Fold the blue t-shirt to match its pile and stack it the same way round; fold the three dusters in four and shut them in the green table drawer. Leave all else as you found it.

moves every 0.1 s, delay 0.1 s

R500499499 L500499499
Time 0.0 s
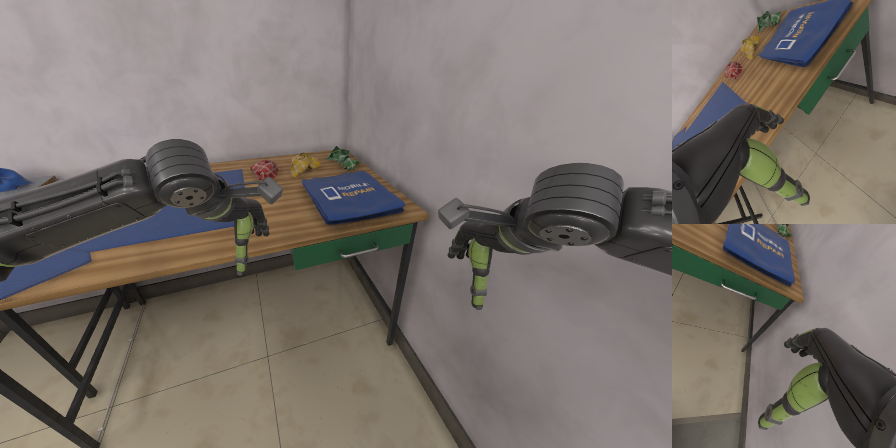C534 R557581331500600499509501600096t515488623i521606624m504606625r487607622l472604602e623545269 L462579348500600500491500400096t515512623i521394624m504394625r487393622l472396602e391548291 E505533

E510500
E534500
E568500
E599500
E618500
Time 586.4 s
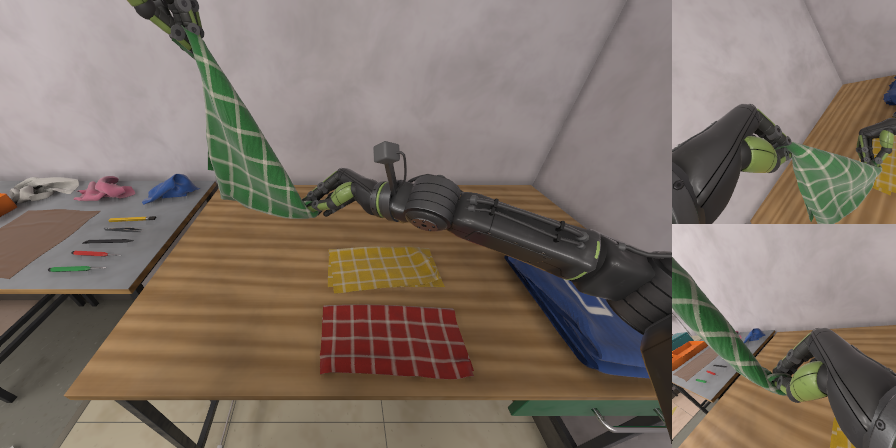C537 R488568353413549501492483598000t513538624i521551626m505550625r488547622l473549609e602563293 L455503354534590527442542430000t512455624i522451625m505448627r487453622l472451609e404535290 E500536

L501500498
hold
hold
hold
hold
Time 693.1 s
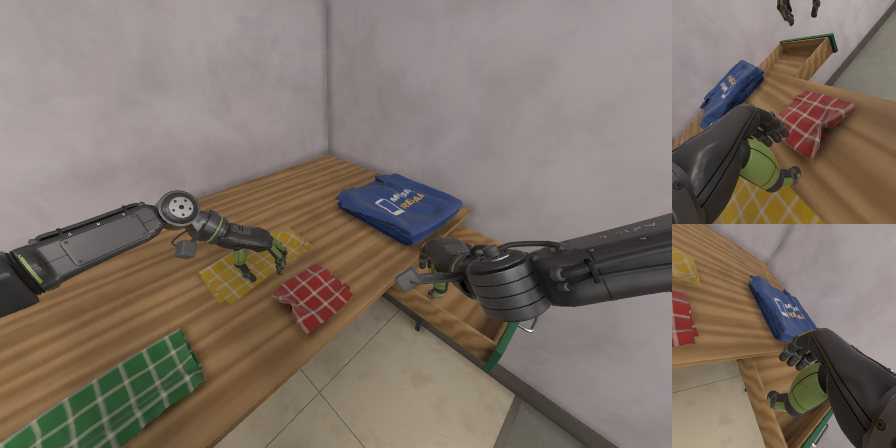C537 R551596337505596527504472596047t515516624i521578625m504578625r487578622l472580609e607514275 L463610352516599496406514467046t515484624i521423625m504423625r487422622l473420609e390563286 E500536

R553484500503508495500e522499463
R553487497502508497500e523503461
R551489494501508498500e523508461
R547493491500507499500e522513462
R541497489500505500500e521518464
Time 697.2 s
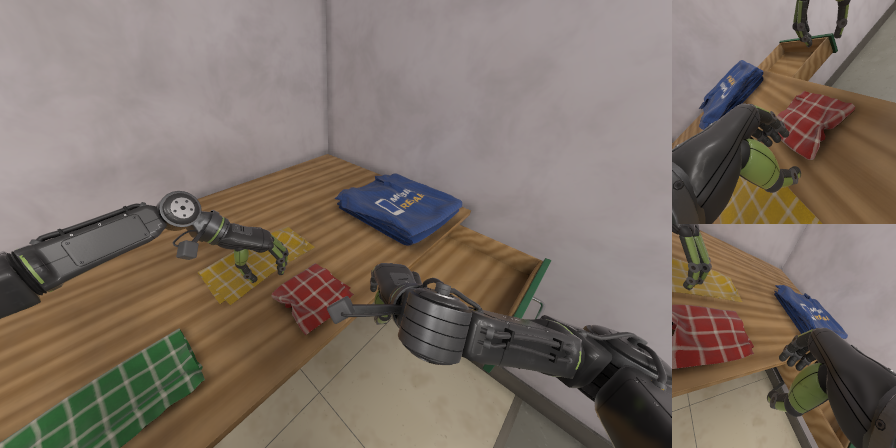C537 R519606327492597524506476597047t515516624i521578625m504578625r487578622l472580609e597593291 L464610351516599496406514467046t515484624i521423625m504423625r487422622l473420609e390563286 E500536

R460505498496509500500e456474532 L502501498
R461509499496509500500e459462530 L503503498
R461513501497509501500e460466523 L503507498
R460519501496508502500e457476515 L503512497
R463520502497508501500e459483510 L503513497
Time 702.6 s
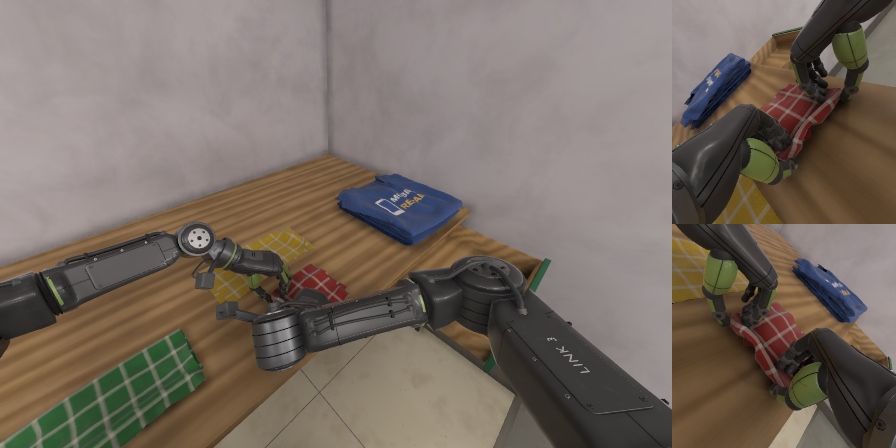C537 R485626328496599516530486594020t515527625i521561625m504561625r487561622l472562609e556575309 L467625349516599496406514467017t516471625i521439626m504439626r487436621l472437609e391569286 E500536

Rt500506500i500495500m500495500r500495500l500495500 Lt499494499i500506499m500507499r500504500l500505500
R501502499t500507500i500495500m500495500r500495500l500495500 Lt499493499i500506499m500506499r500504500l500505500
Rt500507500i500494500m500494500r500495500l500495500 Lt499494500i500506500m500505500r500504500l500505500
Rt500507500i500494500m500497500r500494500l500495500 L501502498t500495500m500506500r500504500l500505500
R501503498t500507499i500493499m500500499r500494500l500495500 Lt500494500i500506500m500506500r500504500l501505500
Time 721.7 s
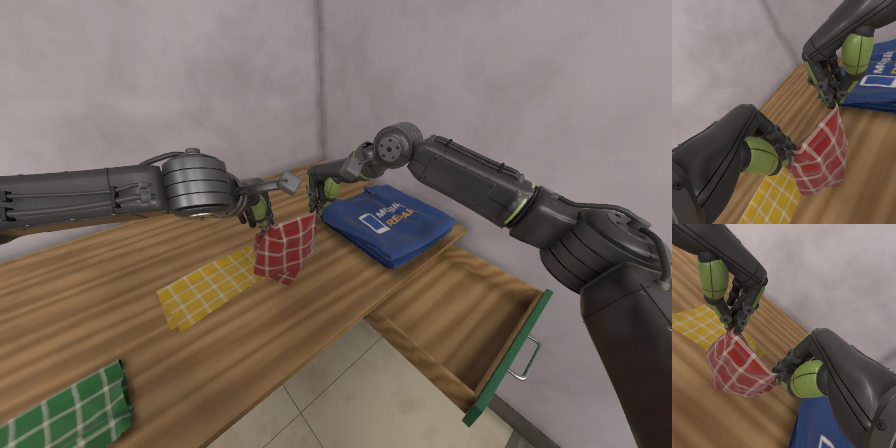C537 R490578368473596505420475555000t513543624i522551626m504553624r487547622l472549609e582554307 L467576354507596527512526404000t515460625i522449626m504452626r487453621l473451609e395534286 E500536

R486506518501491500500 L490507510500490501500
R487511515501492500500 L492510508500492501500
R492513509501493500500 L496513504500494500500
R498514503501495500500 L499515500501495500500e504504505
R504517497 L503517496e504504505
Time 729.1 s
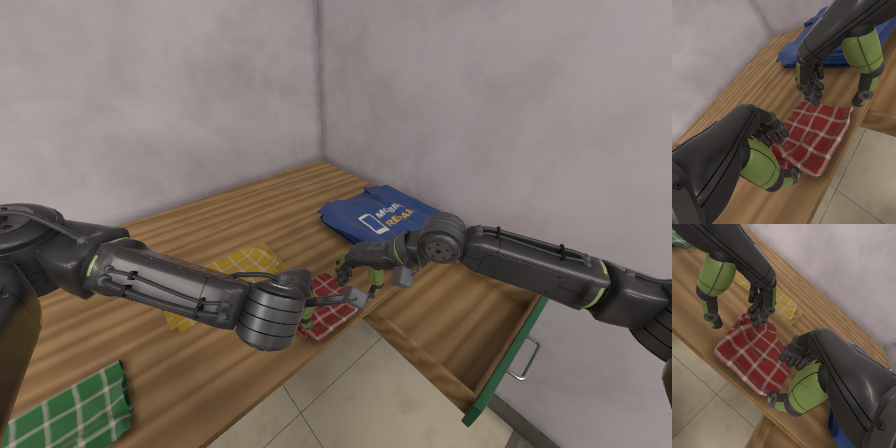C537 R511610340482598500420486559046t515516624i521577625m504577625r488578621l472580609e607569292 L488609327509599514509514401046t515484624i521423625m504422626r488422622l472420610e412549302 E500536

R492497492500518500500 L486497507500517500500e467496478
R491497492500518500500 L487497508500517500500e471496478
R491498492500518500500 L487498508500517500500e471497477
R491499492500517500500 L487498507500517500500
R491499492500517500500 L488497507500518500500
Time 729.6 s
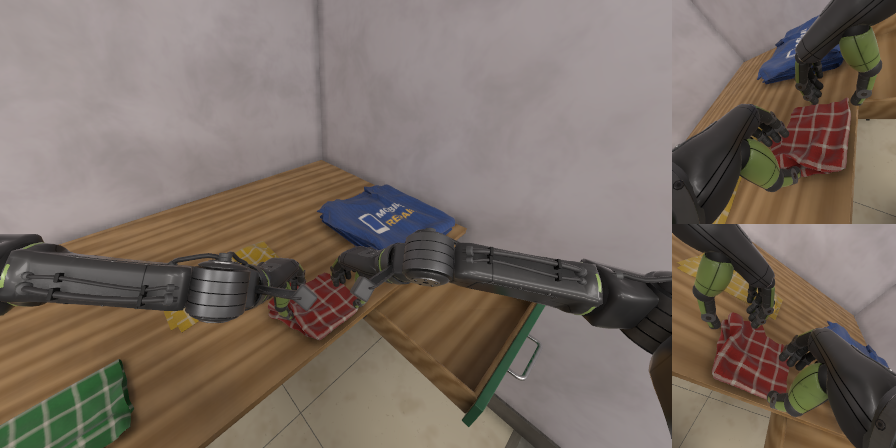C537 R507609336484598506444486581046t515516624i521577625m504577625r488578621l472580609e605568294 L481608332513599511477514404046t515484624i521423625m504422626r488422622l472420610e395547291 E500536

R491498492500518500500 L488498508500518500500
R491498491500518500500 L489499508500517499500
R491499491500517500500 L490500507500517500500
R490500492500516500500 L490499508501518500500
R489500492500516500500 L491499508501518500500
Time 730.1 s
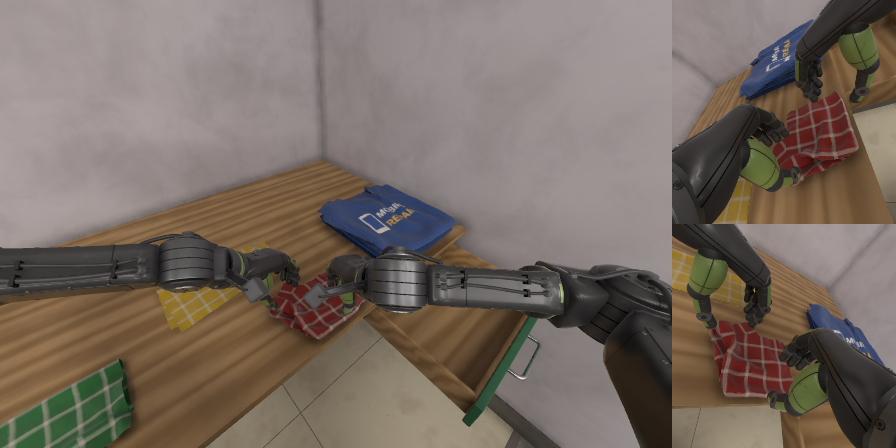C537 R502608332486598511472486595046t515516624i521577625m504577625r488578621l472580609e595571300 L475607336516599506447513416046t515484624i521423625m504422626r488422622l472420610e387546281 E500536

R488500492500516500500e469501513 L491500508500517500500
R487501492500516499500e467500513 L491501508500517501500
R486502493500516499500 L491501508501518501500
R486502493500516499500 L492502507501518501500
R485502493500515500500e464498508 L492502507501518500500
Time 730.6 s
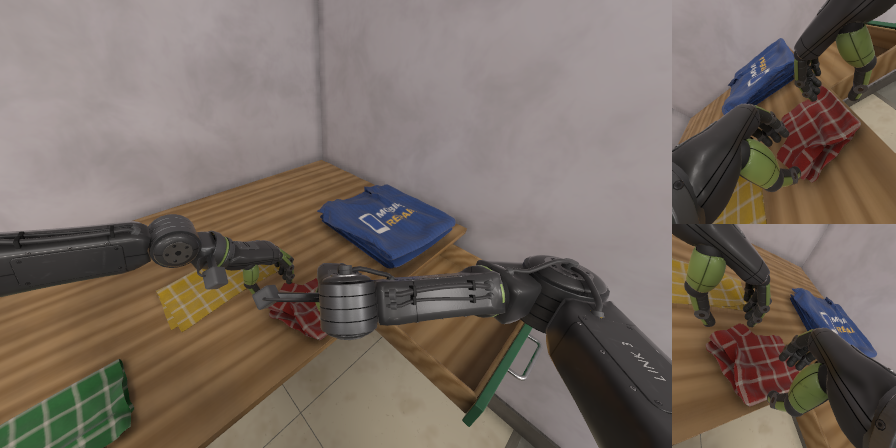C537 R495609329490599514502486599046t515516624i521577625m504577625r488578621l472580609e578573307 L470608341517599501423514437046t515484624i521423625m504422626r488422622l472420610e385545279 E500536

R484503493500515500500e465490508 L492502507501518500500
R484503494500516499500e462490506 L493502507500518501500
R485502494500516499500e464496503 L494503506500517501500
R487502494500513500500e470496501 L496502505501514500500
R491502495500509500500e480493501 L497501503501510500500
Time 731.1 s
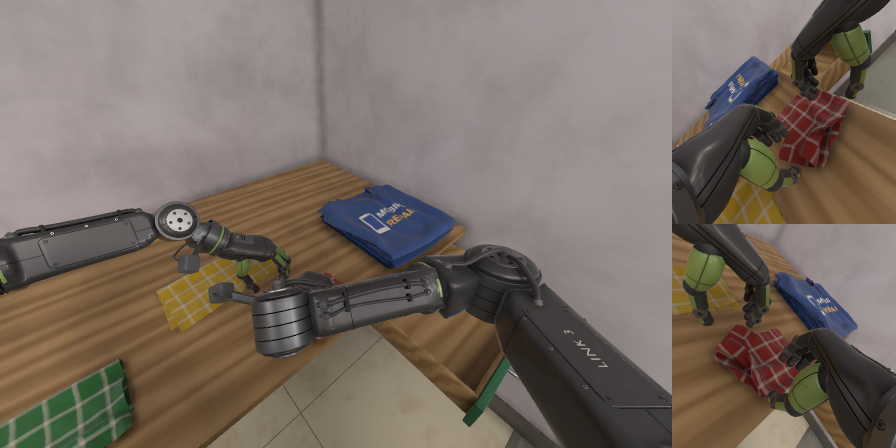C537 R487611325496599516530486594046t515516624i521577625m504577625r488578621l472580609e558571310 L466610345516599496408514464046t515484624i521423625m504422626r488422622l472420610e387553283 E500536

R496500497e490493501 L499500501500506500500
R500499498500501500500
hold
hold
hold
hold
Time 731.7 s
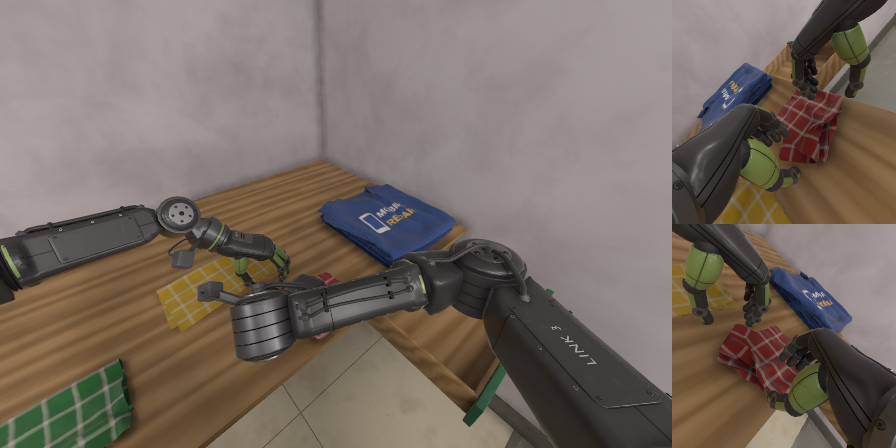C537 R485611325497599517535486592046t515516624i521577625m504577625r488578621l472580609e553568310 L465610345516599495405514471046t515484624i521423625m504422626r488422622l472420610e389555284 E500536

L502498499
hold
R502499499
hold
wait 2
R511498497500499500500e510494501 L509499505501497501500
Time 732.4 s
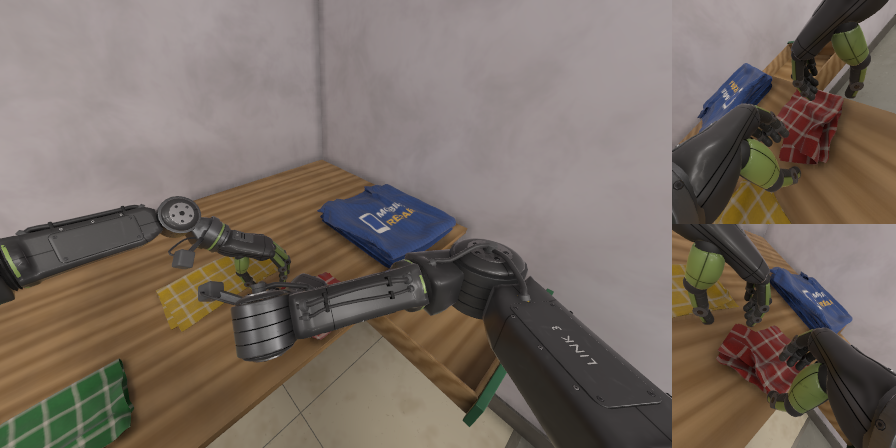C537 R485611325497599516535486592046t515516624i521577625m504577625r488578621l472580609e553568310 L466610345516599495405514471046t515484624i521423625m504422626r488422622l472420610e389555284 E500536

R522498495500497500500e522484502 L518499512501493502500
R535497494500495501500e535471501 L529499518501489504500
R543498493500493500500 L535501522501487504500
R544498496500493500500 L539501523501486504500
R542501499499494500500e544463490 L539504522501486505500e539480525
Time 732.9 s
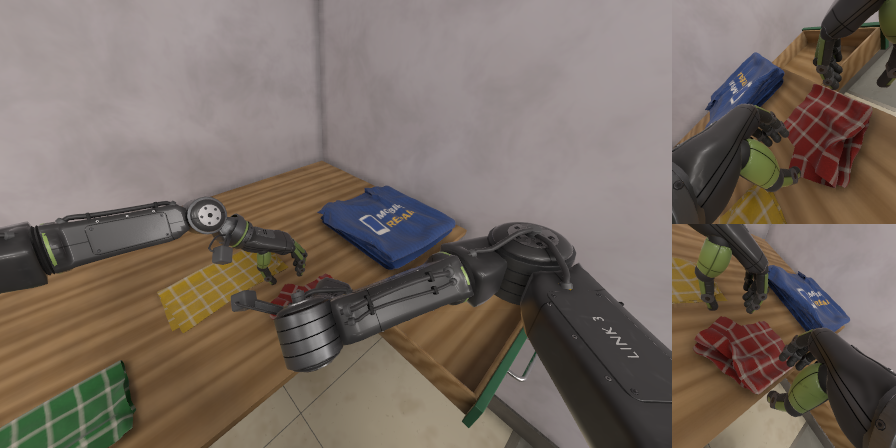C537 R498612323495599517529485595046t515516624i521577625m504577625r488578621l472580609e568561310 L476612353512599498410510458046t515484624i521423625m504422626r488422622l472420610e397552292 E500536

R540501502499495500500e543462487 L540507520501486506500
R538501504500496500500e544483484 L538511517501486506500
R530502505500497500500e536500485 L532511514501489504500
R521502506500498500500e525500488 L524509510501492503500
R510501503e513501493 L511506504
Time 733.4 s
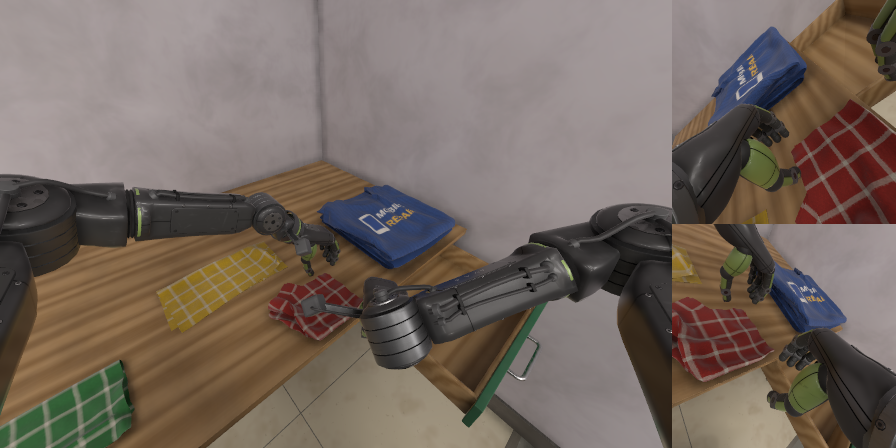C537 R518612325494599516520486597046t515516624i521577625m504577625r488578621l472580609e590550303 L495616363503600501422503438046t515484624i521423625m504422626r488422622l472420610e419541304 E500536

R502498500 L503499501
hold
hold
hold
hold
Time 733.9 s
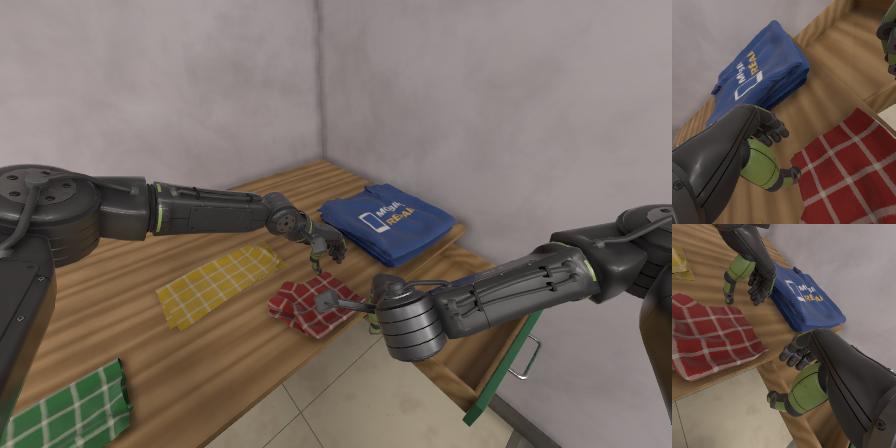C537 R520612325494599515519486597046t515516624i521577625m504577625r488578621l472580609e593549302 L499616365501600501424502435046t515484624i521423625m504422626r488422622l472420610e424540305 E500536

L504503497
L507508496
L507511496
L504511497500499501500
L501510498
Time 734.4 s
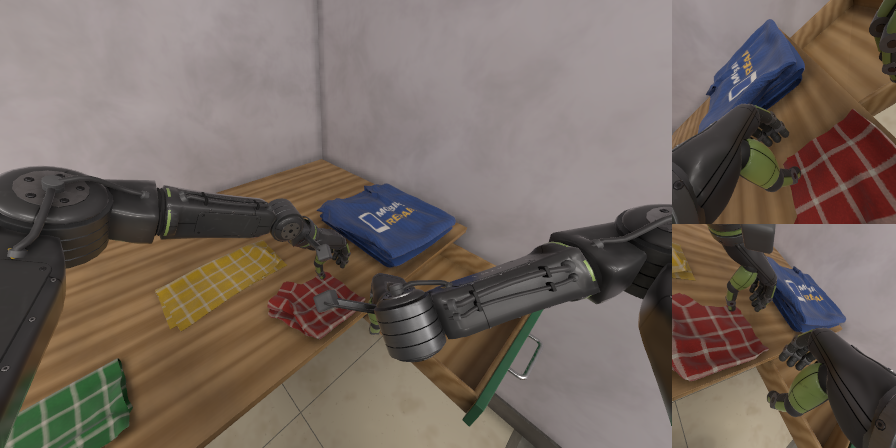C537 R520612325494599515519486597046t515516624i521577625m504577625r488578621l472580609e593549302 L501620364501600501424502435046t515484624i521423625m504422626r488422622l472420610e425541306 E500536

L500507499500500500500
L500504499e502503502
L500501499e502499501
L500500499
hold
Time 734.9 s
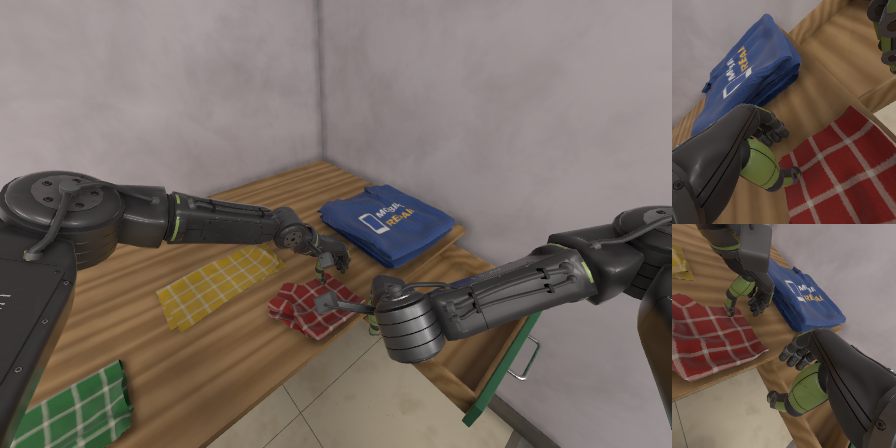C537 R520613325494599515519486597046t515516624i521577625m504577625r488578621l472580609e593550302 L501624363501600501424501435046t515484624i521423625m504422626r488422622l472420610e427542307 E500536

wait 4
L499498499
hold
hold
hold
L500501499
L500503499
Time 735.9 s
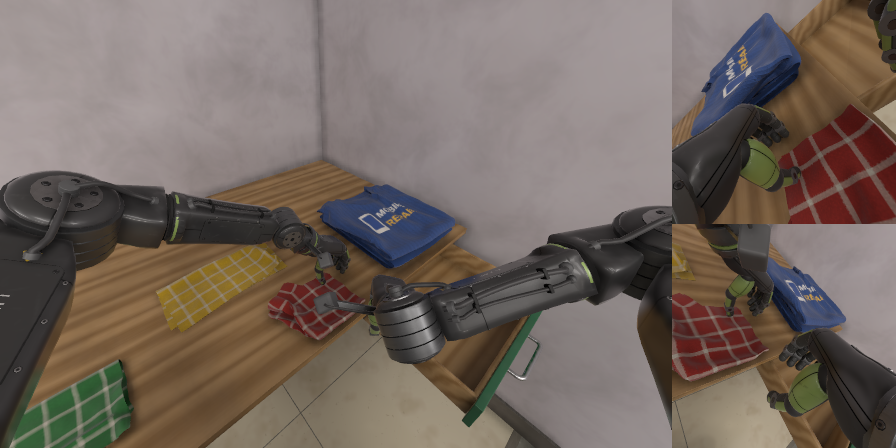C537 R520613325494599515519486597046t515516624i521577625m504577625r488578621l472580609e593550302 L501624364501600501424501435046t515484624i521423625m504422626r488422622l472420610e427542307 E500536

L500505498
L500504499
L499504499
hold
L499503499
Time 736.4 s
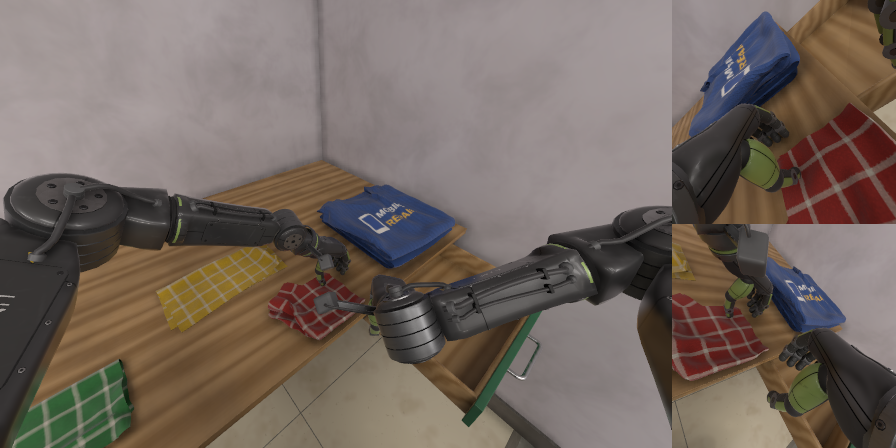C537 R520613326494599515519486597046t515516624i521577625m504577625r488578621l472580609e593550302 L501626364501600501424501435046t514484624i521423625m504422626r488422622l472420610e427543307 E500536

Lt501500500
hold
hold
Lt501499500
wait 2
Lt501495500i500505500m500506500r500505500l500503500
hold
Li500505500m500506500r500505500l500503500
Li500505500m500506500r500505500l500503500
Lt500496500i500505500m500506500r500505500l500504500
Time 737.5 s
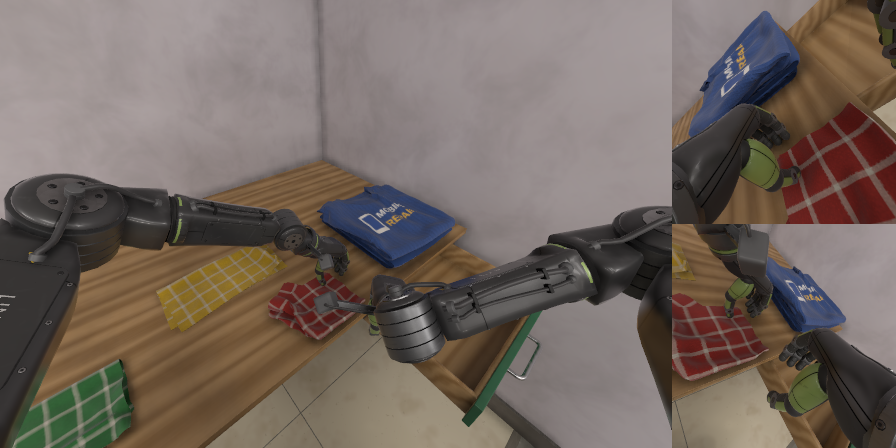C537 R520613326494599515519486597046t515516624i521577625m504577625r488578621l472580609e593550302 L501626364500600501424501434040t515483624i521428625m504428626r488427622l472423610e427543307 E500536

Lt501500500i500505500m500506500r500505500
Li500505500m500506500r500505500l500504500
Li500505500m500506500r500505500l500504500
Li500505500m500506499r500505500l500504500
L499502498i500505500m500506499r500505500l500505500
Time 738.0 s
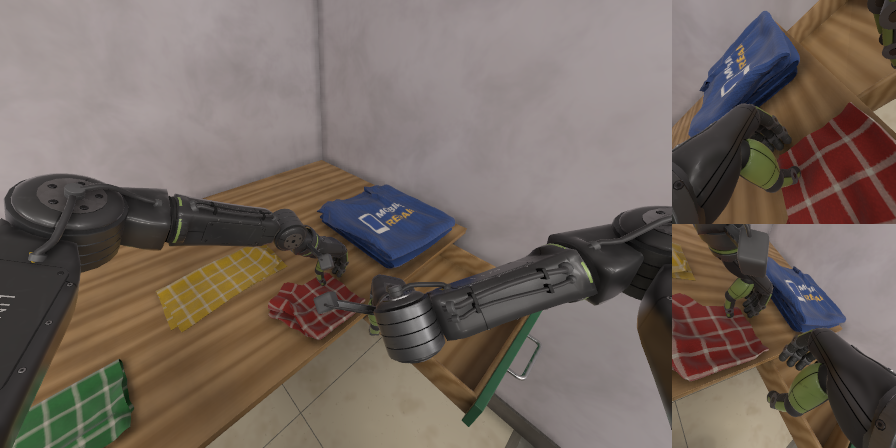C537 R520613326494599515519486597046t515516624i521577625m504577625r488578621l472580609e593550302 L501626364500600501424501434031t515483624i521436625m504438626r488435622l472429610e427543307 E500536

Lt500499500i500505500m500506500r500505500l500506500
Li500505500r500505500l500506500
Li500505500m500505500r500505500l500506500
Li500506500m500506500r500505500l500506500
Li500506500m500506500r500505500l501506500
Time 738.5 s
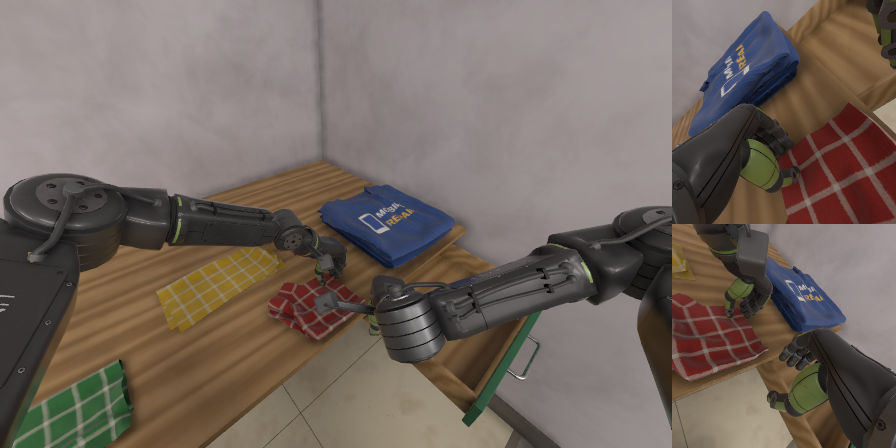C537 R520613326494599515519486597046t515516624i521577625m504577625r488578621l472580609e593550302 L501626364500600501424501434023t514483624i521443626m504446625r488443622l472437610e427543307 E500536

L499503499i500506500m501506500r500506500l501507499
Li500507498r500506500l500506499
Lt502480497i499509496m501504497r500505500l500508500
Lt503465490i499514493m501508495
Lt505454482i498516490m501511493
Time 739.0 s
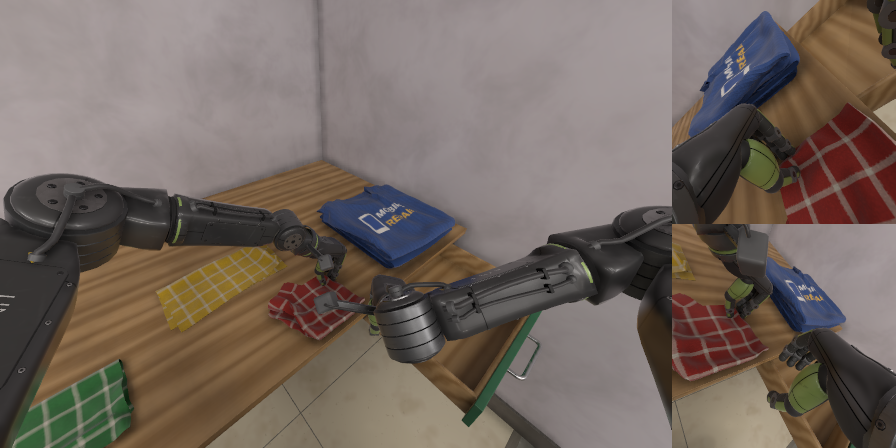C537 R520613326494599515519486597046t515516624i521577625m504577625r488578621l472580609e593550302 L501626364500600501424501434010t514480624i520457623m504454625r487452622l472448609e427543307 E500536

Li499515491m500509495
Lt505462483i499517490
L500502499
L500503499t505463483
Lt505463482
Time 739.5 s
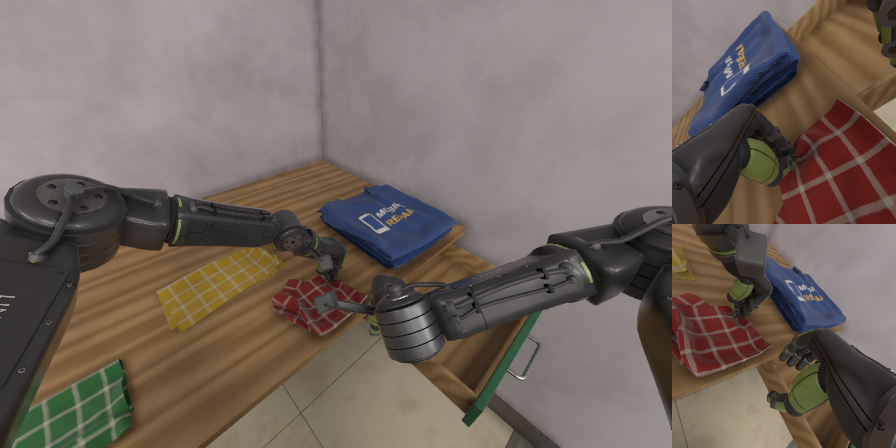C537 R520613326494599515519486597046t515516624i521577625m504577625r488578621l472580609e593550302 L501626364501600501425501434000t515468623i521456624m504455624r487453622l472451609e427543307 E500536

hold
Lt505463482
L500502499
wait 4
L499503499
hold
hold
Lt505463482
hold
hold
L499501499500502499500
L499498499499505497500
L498496499499507495500
L497493499499509495500t505463481
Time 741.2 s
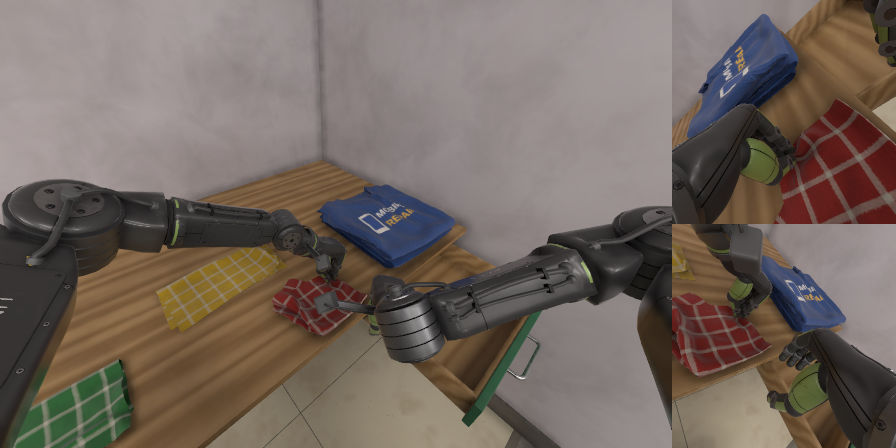C537 R520613326494599515519486597046t515516624i521577625m504577625r488578621l472580609e593550302 L501626364502600500422502437000t515467623i521455624m504455624r487453622l472451609e425546307 E500536

L498492499499510495500
L498492500499510494500
L498494500498511494500
L498495500498511495500
L498495499498511496500
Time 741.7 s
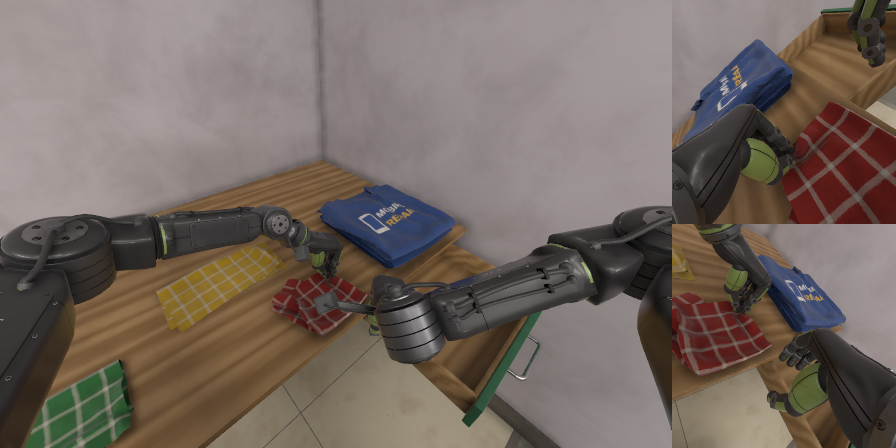C537 R520613325494599515519486597046t515516624i521577625m504577625r488578621l472580609e593550302 L500622364512599496413509452000t515467623i521455624m504455624r487453622l472451609e419557306 E500536

L498495499498510496500
L499496500498510495500
L499497500498510495500
L500498499499509496500
L500499499499506497500
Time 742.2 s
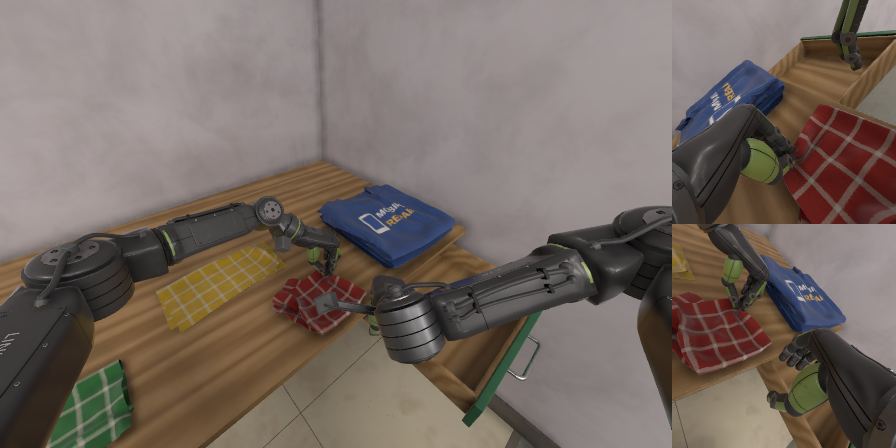C537 R520613325494599515519486597046t515516624i521577625m504577625r488578621l472580609e593550302 L500620364519598489406515469000t515466623i521455624m504455624r487453622l472451609e420566306 E500536

L500499499499503499500
hold
hold
hold
hold
hold
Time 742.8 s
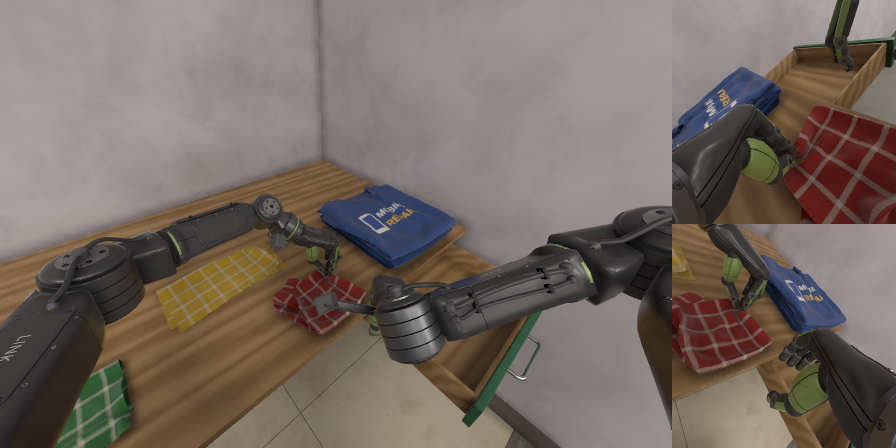C537 R520613325494599515519486597046t515516624i521577625m504577625r488578621l472580609e593550302 L500620363521597487405517474000t515466623i521454624m504455624r487453622l472451609e422568306 E500536

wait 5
L500500499501498501500
L500501499501495503500
L500502499502491505500
L501503498502488506500e495484500
L502503498502487506500
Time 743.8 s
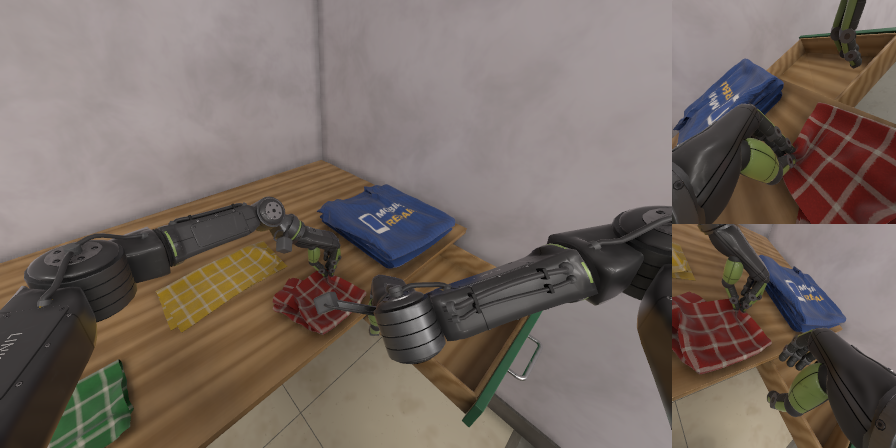C537 R520613325494599515519486597046t515516624i521577625m504577625r488578621l472580609e593550302 L500622364517598491407513466000t516466623i521454624m504455624r487453622l472451609e420565306 E500536

L502502499502488506500
L502503498502488506500
L502503498503488506500e507474502
L502503498503487506500
L502503498502488505500
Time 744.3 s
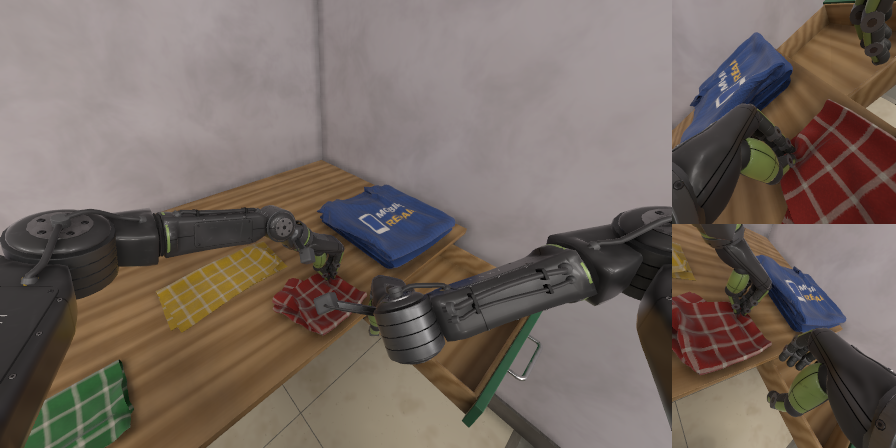C537 R520613325494599515519486597046t515516624i521577625m504577625r488578621l472580609e593549302 L500624363507600498416504445000t516466623i521454624m504455624r487453622l472451609e420553306 E500536

L502501499501490504500
L501502499501493504500e510488501
L500500499501496502500
hold
hold
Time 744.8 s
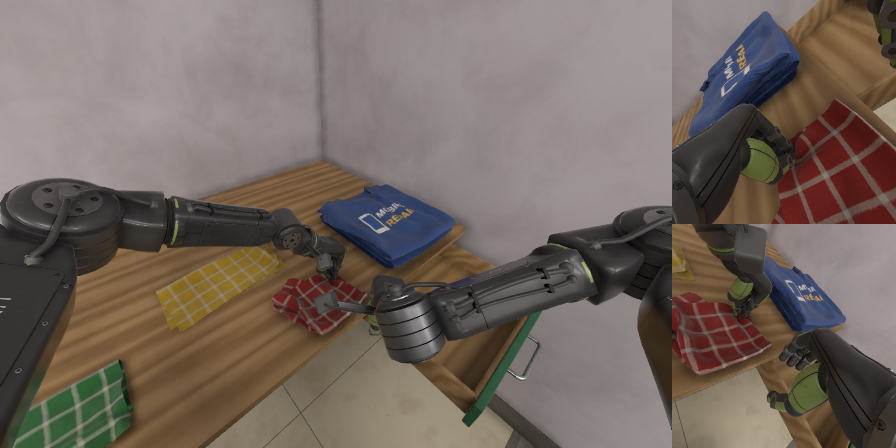C537 R520613325494599515519486597046t515516624i521577625m504577625r488578621l472580609e593550302 L500625363501600500424501435000t516465623i521454624m504455624r487453622l472451609e426544307 E500536

hold
Lt504469485i498517491m500506496r500497500l499497500
Lt501487495i500498499m499490500r499489501l497488501
Lt500510501i500477502m499476502r499477502l498478501
Lt499519502i500474501m500473502r500477500l500477500
Lt499523503i500479500m501482501r501481499
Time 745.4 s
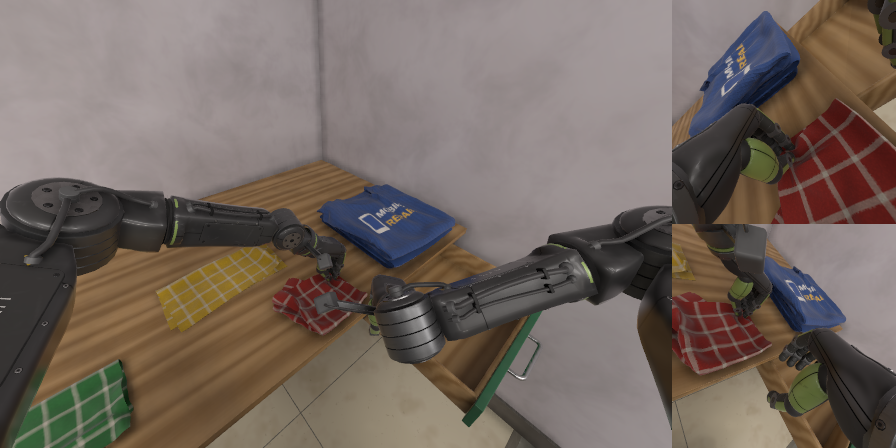C537 R520613325494599515519486597046t515516624i521577625m504577625r488578621l472580609e593550302 L500625363501600500424501435002t516463622i521447625m503445624r487441623l470439611e426544307 E500536

Lt499513501i500483499m502488500r501491498l501490499
Li500491499m501493500r500495499l502494499
Lt500503500i500497500
Lr500499500
Lt501501500i500502501
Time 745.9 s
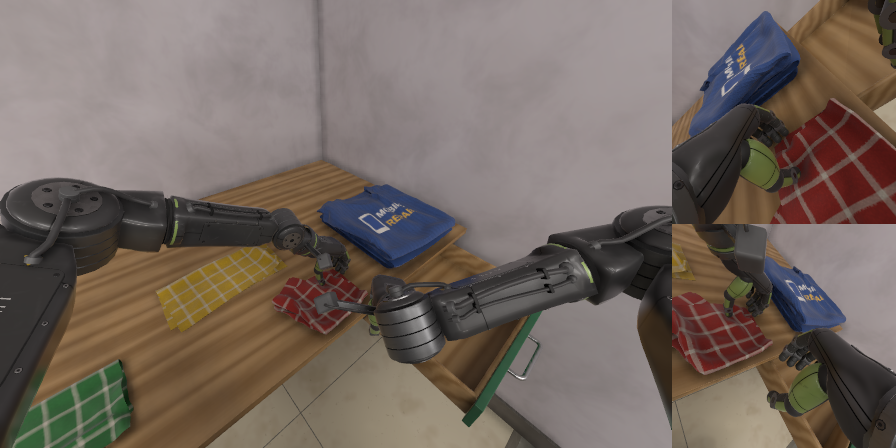C537 R520613325494599515519486597046t515516624i521577625m504577625r488578621l472580609e593550302 L500625363501600500424501435048t515484624i521421625m504423625r487422622l473420609e426544307 E500536

hold
Li500501500
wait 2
L500498499
Lt501500500
L500497499t500499500
L500496499
L500495499
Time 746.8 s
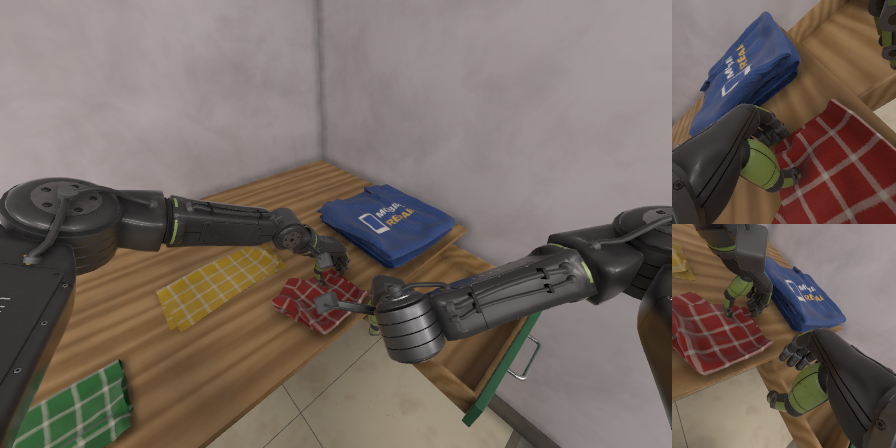C537 R520613325494599515519486597046t515516624i521577625m504577625r488578621l472580609e593550302 L501625363501600500424501435047t515484624i521423625m504422625r487422622l473420609e426544307 E500536

L500495499
L499494498
L498492497
L495490495
L493491493
